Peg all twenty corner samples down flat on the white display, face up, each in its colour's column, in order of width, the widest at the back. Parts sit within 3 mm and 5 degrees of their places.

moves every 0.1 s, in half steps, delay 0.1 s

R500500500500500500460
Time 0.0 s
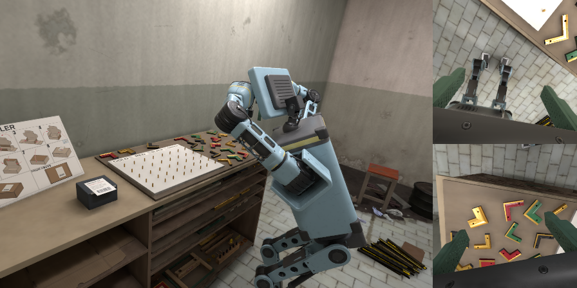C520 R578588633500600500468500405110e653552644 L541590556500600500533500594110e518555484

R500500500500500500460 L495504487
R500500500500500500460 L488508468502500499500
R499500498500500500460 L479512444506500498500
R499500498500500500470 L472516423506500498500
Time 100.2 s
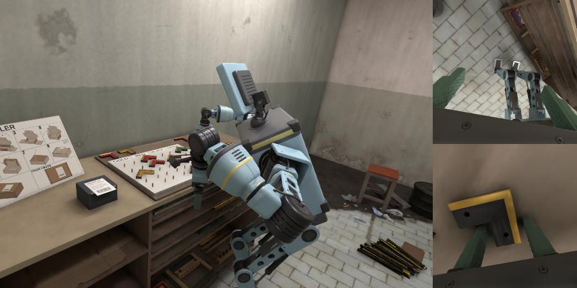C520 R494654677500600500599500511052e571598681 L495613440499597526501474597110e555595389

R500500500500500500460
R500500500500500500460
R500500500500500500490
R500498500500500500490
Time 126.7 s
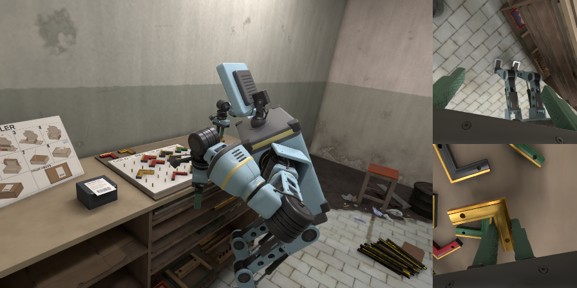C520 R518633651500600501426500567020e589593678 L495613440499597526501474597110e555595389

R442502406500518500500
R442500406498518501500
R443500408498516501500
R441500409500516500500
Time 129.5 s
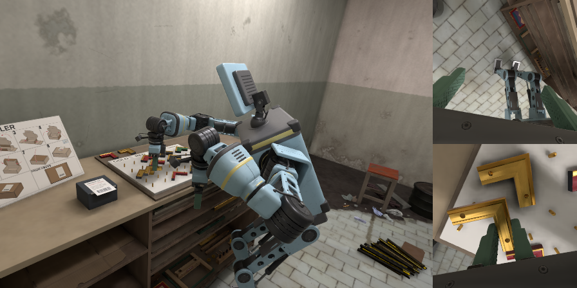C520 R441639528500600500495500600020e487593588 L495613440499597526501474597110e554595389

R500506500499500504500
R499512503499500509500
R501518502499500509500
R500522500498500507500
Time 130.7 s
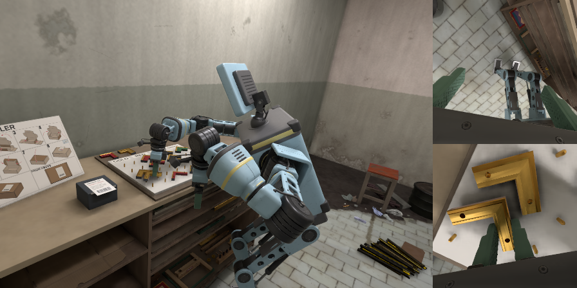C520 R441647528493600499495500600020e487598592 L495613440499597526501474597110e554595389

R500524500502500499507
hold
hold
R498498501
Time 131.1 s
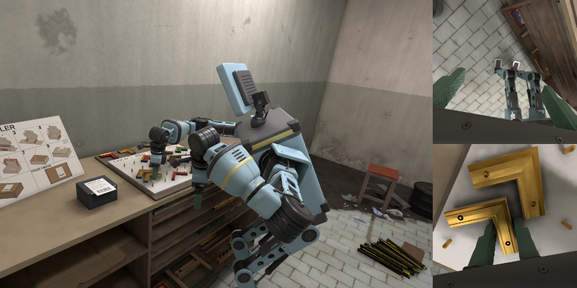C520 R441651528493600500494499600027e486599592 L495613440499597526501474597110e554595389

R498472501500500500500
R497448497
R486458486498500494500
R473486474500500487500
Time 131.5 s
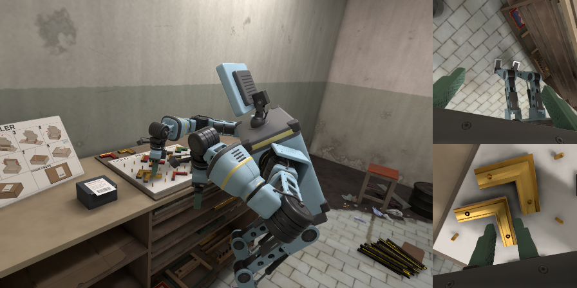C520 R440644527494600500495500600027e487596591 L495613440499597526501474597110e554595389

R474510475502500489500
R489524487
R497532499
R501534502
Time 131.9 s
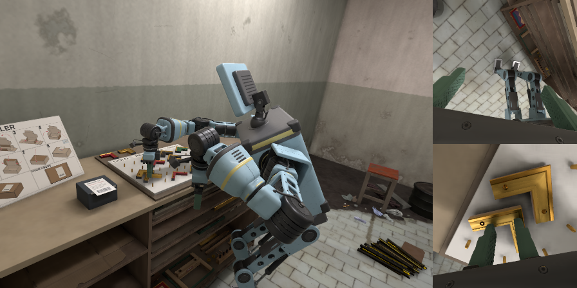C520 R436646523500600501495499600027e488596579 L495613440499597526501474597110e554595389

R501536502502500499500
hold
hold
hold
hold
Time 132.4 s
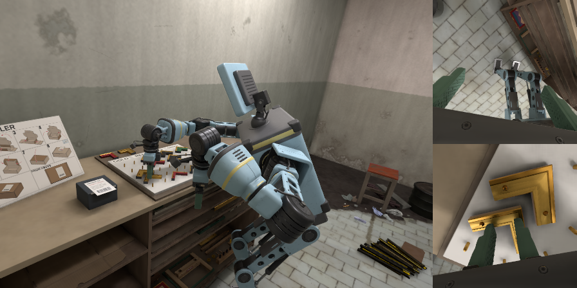C520 R436647523499600500494500600028e488597579 L496613440498597526501474597110e555595389

R501502502
R500472506
R502440529502504499500
R503428556501510502500
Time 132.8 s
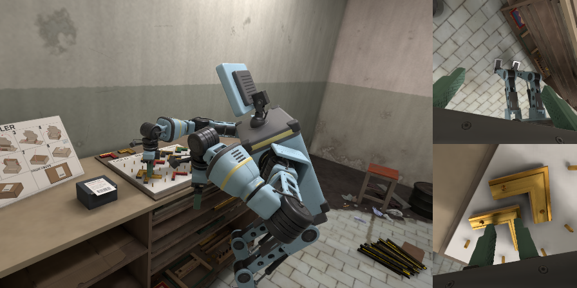C520 R436643524501600501495499600027e488596579 L495613440499597526501474597110e554595389

R504444582501516502500
R503464595500518500520
R503482601499518498500
R503492603499518498500
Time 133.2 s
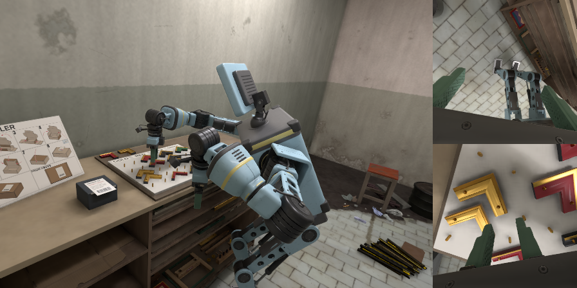C520 R437633542500600501506499600039e487591596 L495613440499597526501474597110e555595389

R505498607500520500500
R505500607500520500500
R504500605500518500500
R503500603499518498500
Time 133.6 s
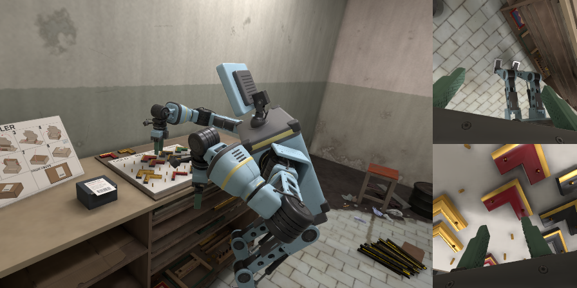C520 R438632565499600501521499598047e489591618 L495613440499597526501474597110e555595389

R503502603499520498500
R503502603502520499500
R504500605502518499500
R504498605500518500500
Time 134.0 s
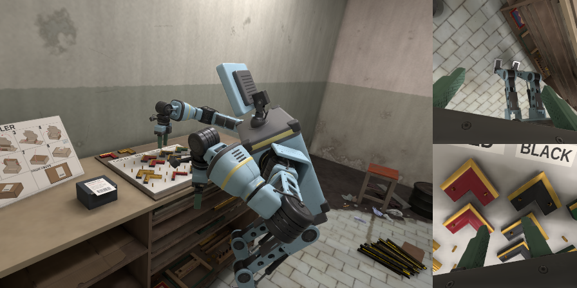C520 R438632585500600501533499594047e495593634 L495613440499597526501474597110e555595389

R502500606500520500500
R502500604500520500500e536498553
R502504606500520500500e540498551
R504506605500518500500
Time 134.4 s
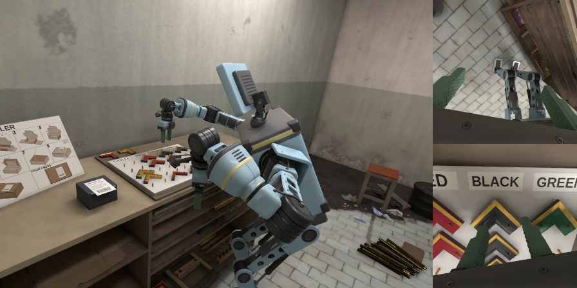C520 R439632611500600500548500588047e503593647 L495613440499597526501474597110e555595389

R505514602500518500500
R503518603500520500500
R502518599500518500500
R503516590500516500500
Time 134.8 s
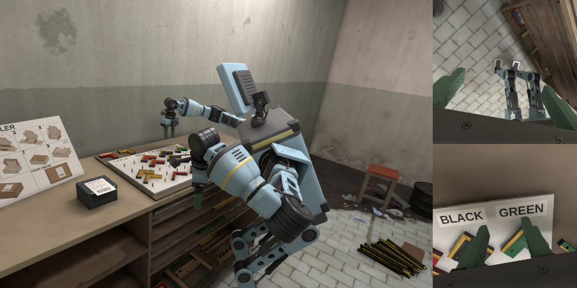C520 R440635633500600500560500580047e511595656 L495613440499597526501474597110e555595389

R502510570500514500500
R501504549502510499500
R500502523
R500500506
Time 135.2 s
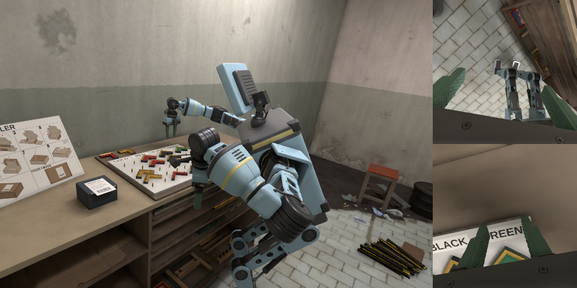C520 R441637647500600500567499574047e515596660 L495613440499597526501474597110e555595389

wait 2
B501501500
B505505500
B510511500
B515517501
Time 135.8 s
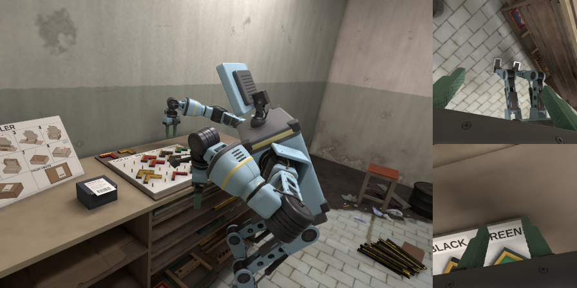C520 R440637647500600501567499574047e515596660 L495613440498597526501474597110e554595388

R498500494500500500500 B519523501
R499500498 B524527501
B527530501
B529533501
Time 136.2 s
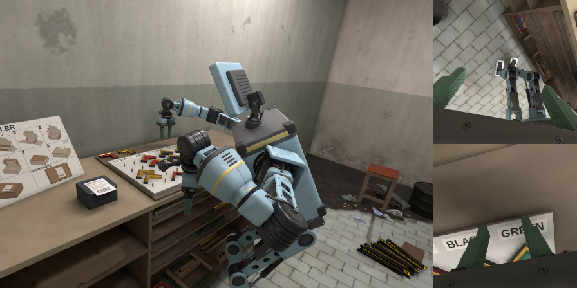C520 R432637637500600500567500574047e506596650 L487613430498597526501474597110e546595379

B531535501
B532536501
B531535501
B530535501
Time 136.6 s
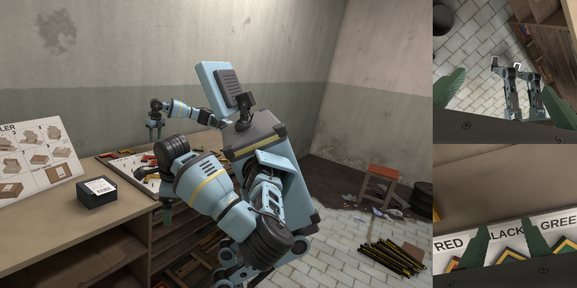C520 R420637624500600500567500575047e493596635 L476613416498597526500474597110e533595364

B529533501
B526529500
B523525500
B518521501
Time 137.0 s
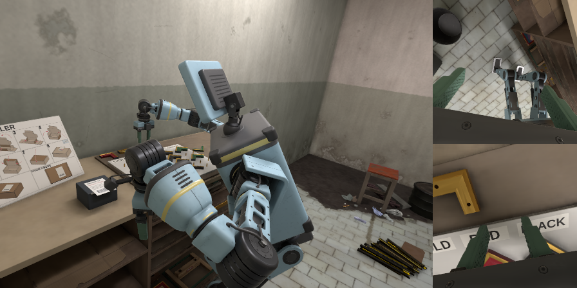C520 R405637607500600501566499575047e480596621 L461613400498597526500474597110e521595350

B514516501
B509510500
hold
hold
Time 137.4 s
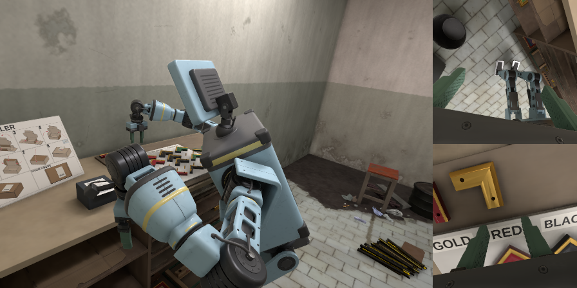C520 R399637599500600501566499575047e473596613 L455613393499597526500474597110e515595342

hold
hold
hold
hold
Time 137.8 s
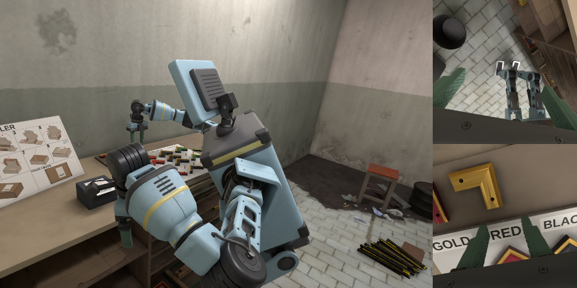C520 R399637600500600500566500575047e474596613 L455613393498597526500474597110e515595343

hold
hold
R485498505501500502500
R471498513504500505500
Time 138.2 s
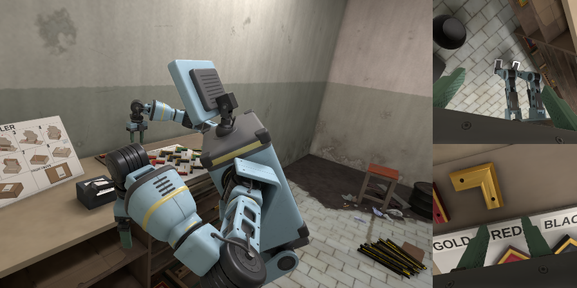C520 R399637600500600500566499575047e474596613 L455613393498597526500474597110e515595342

R463510516505500507500
R464522517505500507500
R469524514504500505500
R478516510503500503500
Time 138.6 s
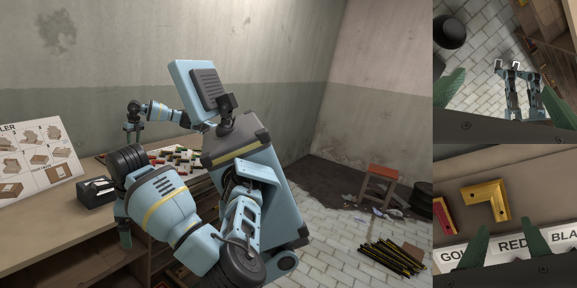C520 R392639603496600503566500575047e470596610 L455613393498597526500474597110e515595342

R489508504
hold
hold
R500516500
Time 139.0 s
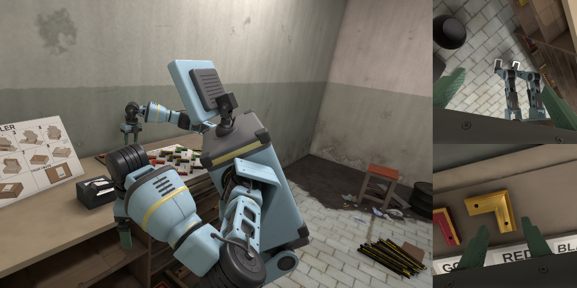C520 R389641604495600505566500575047e468597608 L455613393498597526500474597110e515595342

R499534498
R499546498
R500548500
R501540502
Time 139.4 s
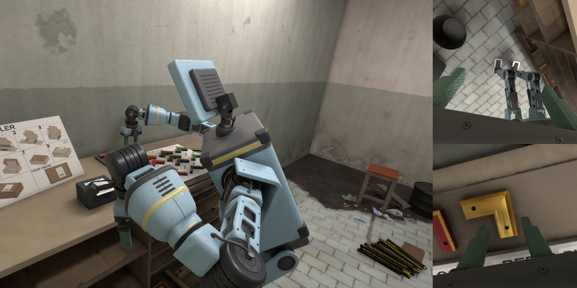C520 R389646604495600505566500575047e468600608 L455613393498597526500474597110e515595342

R500528500
R500514500
hold
hold
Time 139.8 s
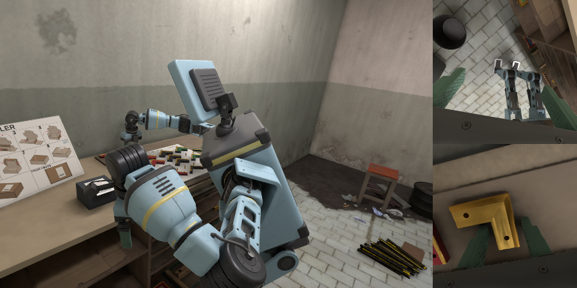C520 R389654604495600505566500575047e469602609 L455613393498597526500474597110e515595342

R500500500500500500460
R500500500500500500460
R500500500500500500460
R500500500500500500469
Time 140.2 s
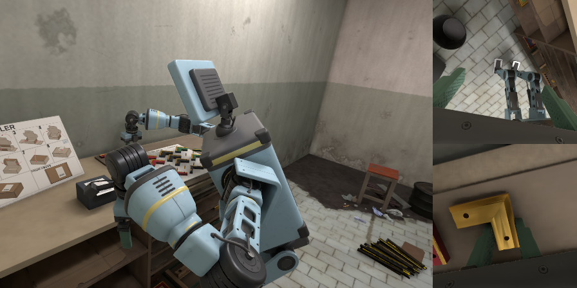C520 R389654604495600505566500575031e469602609 L455613393498597526500474597110e515595342

hold
hold
R500488500
R500468500
R508448486500496500500
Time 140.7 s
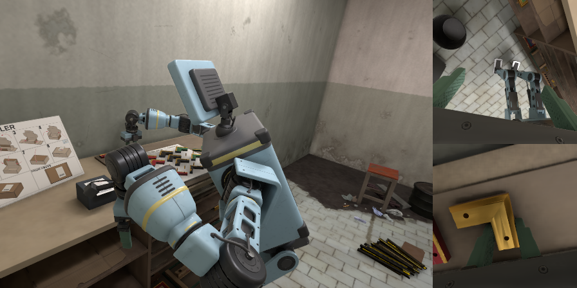C520 R389652604495600505566500575030e469602609 L455613393498597526500474597110e515595342

R519436463500486500500
R530440442500476500500
R538458424500470500500
R545478418499468498500
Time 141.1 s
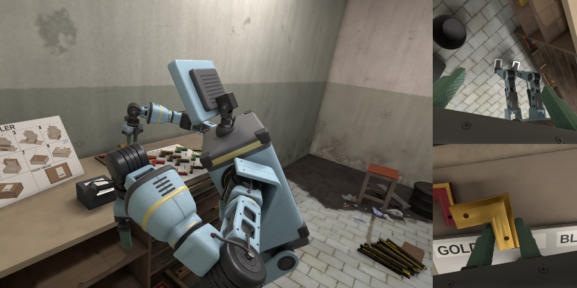C520 R394640595494600504556500583030e470598611 L455613393498597526500474597110e515595342

R545490413499466498500
R547498413499464498500e503496503
R545504413499464498500e500496500
R545506413499464498500
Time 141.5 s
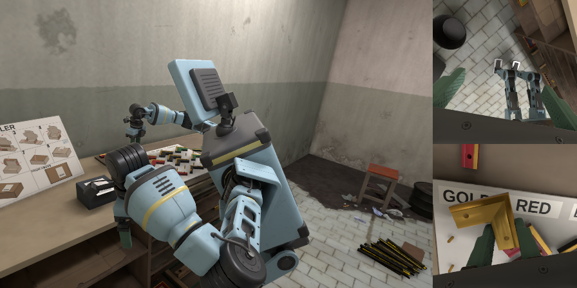C520 R402638578494600503536499593030e473597612 L455613393498597526500474597110e515595342

R545512413500464500500
R544512416498466501500
R541514419497468499500
R533510433500474500500
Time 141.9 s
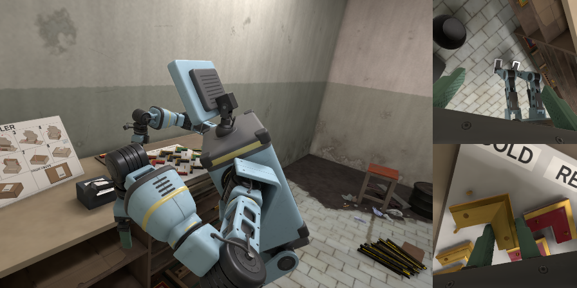C520 R413640557493600501507500600030e471598611 L455613393498597526500474597110e515595342

R525504451500480500500
R517502470500488500500
R507500489
hold
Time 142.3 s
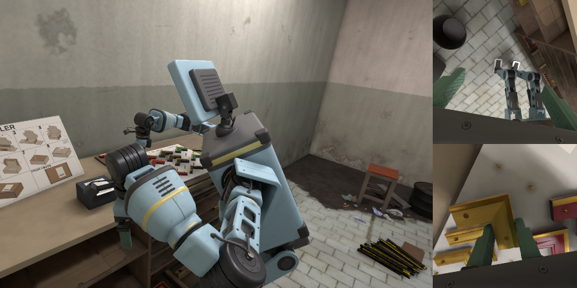C520 R418641548493600500494500600030e468599608 L455613393498597526500474597110e515595342

hold
hold
R500514500
R500526500
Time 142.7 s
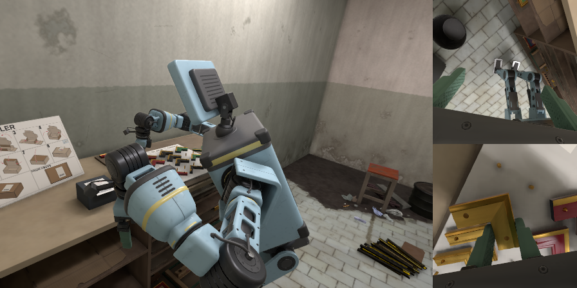C520 R418641548493600500494500600030e468599608 L455613393498597526500474597110e515595342

R500526500
R500518500498500501500
R500518500
R500520500500500500500
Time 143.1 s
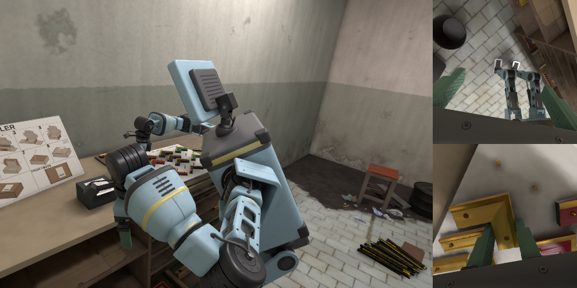C520 R418646548493600499494500600030e468601609 L455613393498597526500474597110e515595342

R500524500502500499500
R500528500501500497510e500502500
R500522500501500497507
hold
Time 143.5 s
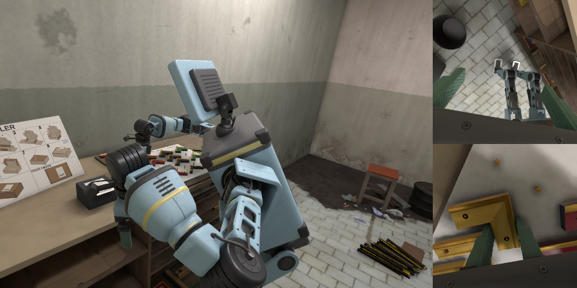C520 R418650548494600500494500600039e469602609 L455613393498597526500474597110e515595342

hold
R500498500
R500472500500500500500
R497446499
R485458499500500494500
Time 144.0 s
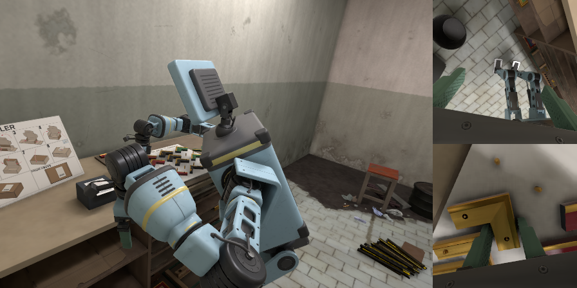C520 R418648548494600500494500600037e468601608 L455613393498597526500474597110e515595342

R473488497500500487500
R478516497500500489500
R491530499503500497500
R501536502504500501500
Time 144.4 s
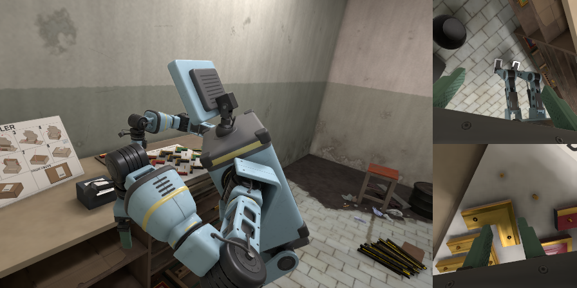C520 R414644547500600500494500600037e465599605 L455613393498597526500474597110e515595342

R501534502
R501530502504500499500
hold
hold
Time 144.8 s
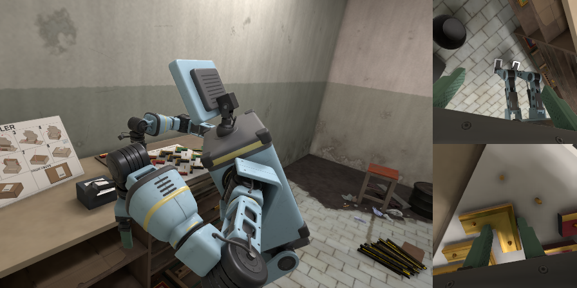C520 R414647547499600501495499600037e465601604 L456613393498597526500474597110e515595342

R501502504
R498474505504502499500
R474456516504512501500
R451454529503524503505
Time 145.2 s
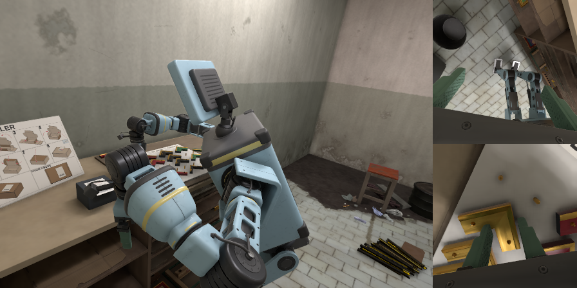C520 R413645548500600502495498600037e464600604 L455613393499597526500474597110e515595342

R437470538501532504500
R435484543501534502500
R434494545501534502500
R434498547501534504500
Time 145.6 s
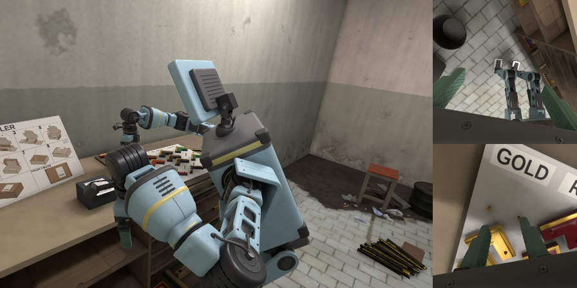C520 R403639554499600503513497599042e462597601 L455613393498597526500474597110e515595342

R436502551500536506500
R436506553500536506500
R438510557501534504500
R438512557501534504500
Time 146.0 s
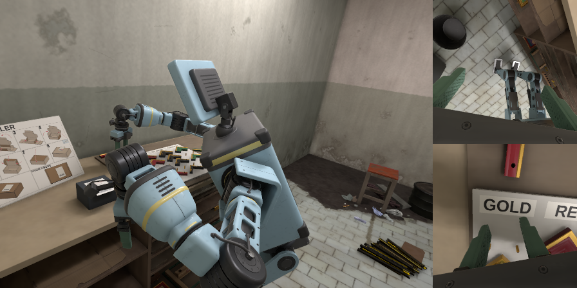C520 R387639567497600503542498591042e458596596 L455613393498597526500474597110e515595342

R441512555499532504500
R447510553499530504500
R460506542501524504500
R474502529501516504500
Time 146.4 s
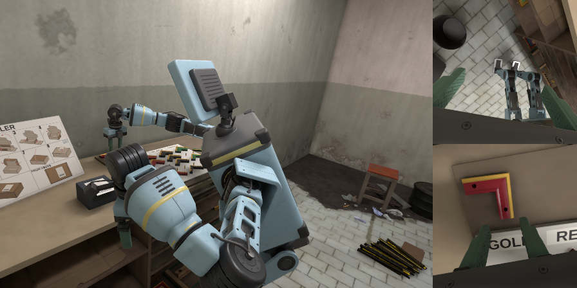C520 R376641577496600504561499580042e453596586 L455613393498597526500474597110e515595342

R487500516
hold
R497500499
hold
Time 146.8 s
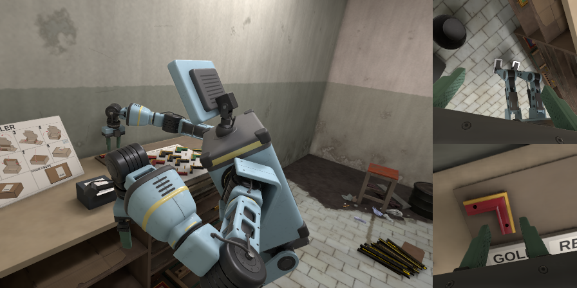C520 R371642583495600505568500573042e451595581 L455613393498597526500474597110e515595342

hold
R500528500
R500556500
R501562502
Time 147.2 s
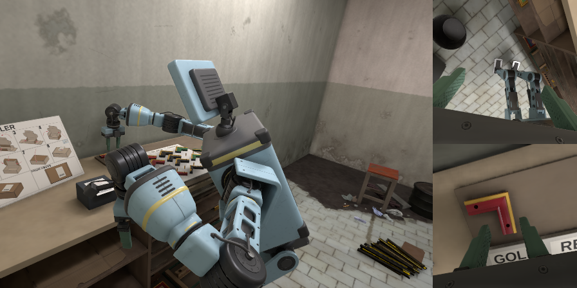C520 R371643583495600505568500573042e451596581 L455613393498597526500474597110e515595342

R500550500
R500528500
hold
hold
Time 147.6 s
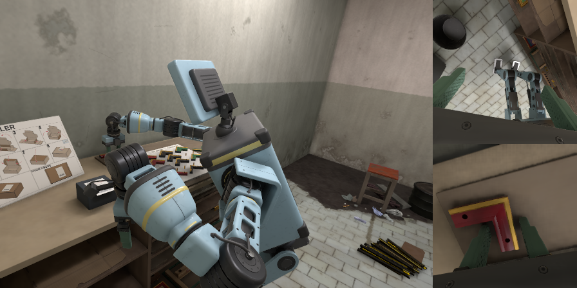C520 R371654583495600505568500573042e451601582 L455613393498597526500474597110e515595342

R500500500500500500460
R500500500500502500460
R500500500500502500464
R500500500500500500500
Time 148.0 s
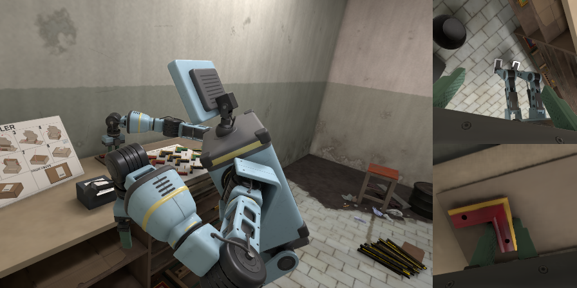C520 R371654583495600505569500573025e451601582 L455613393498597526500474597110e515595342

R500496500
R500476500
R504454499500498500500
R523442492500492500500
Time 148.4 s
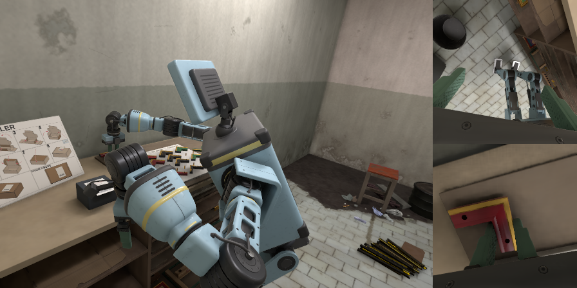C520 R371651583495600505568500573025e451600582 L455613393498597526500474597110e515595342

R543442489500488500500
R558450485500484500500
R572464480499480498500e549488576
R583476476499476498500e555492576
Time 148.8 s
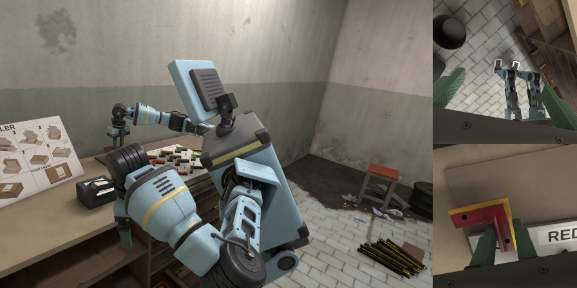C520 R381639580494600505561500579025e457596593 L455613393498597526500474597110e515595342

R594488472499472498500
R604496469497468499500
R608502469499468496500
R608500469499468496500
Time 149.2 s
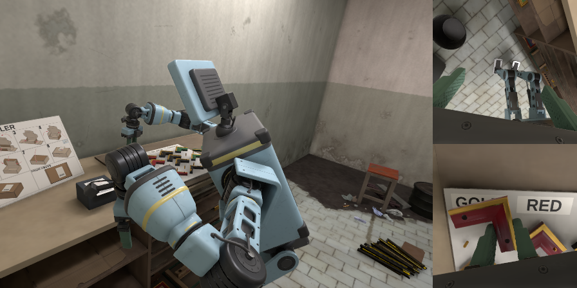C520 R401637574493600503542500591025e469596609 L455613393498597526500474597110e515595342

R606504470499468498500
R604506471499470498500
R604512469499470498500
R604516469499468498500e544500529
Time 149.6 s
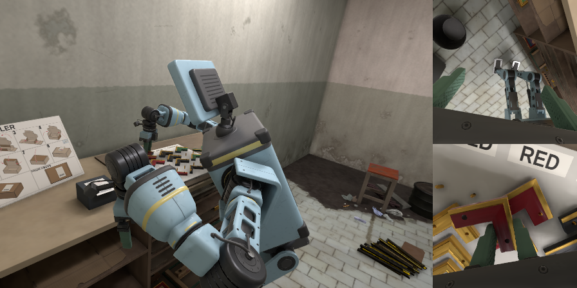C520 R421637568493600502524500597025e480598619 L455613393498597526500474597110e515595342

R602516469499468498500
R592514473498472501500
R573512478498478501500
R550506486499486498500
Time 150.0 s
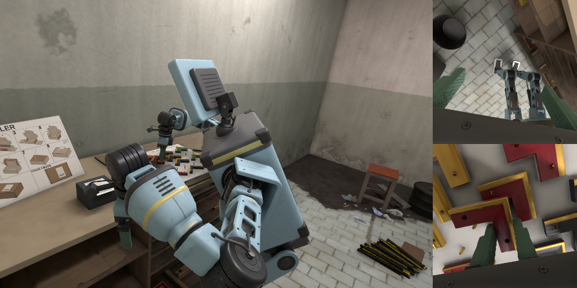C520 R444641561492600500499500600025e489598624 L455613393498597526500474597110e515594342

R527502492499492498500
hold
hold
hold
R497514499
